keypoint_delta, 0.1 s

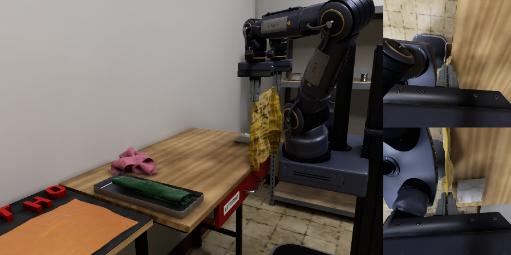R 359 137 1219, 0 100 0, -86 0 51, 2. L 213 139 976, 0 100 0, -86 0 51, 2. Base. Camera 1219, -1 24 97, 100 3 0

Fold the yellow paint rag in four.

R498524502503500498495500503 L498523501496500504504500499 B500500500
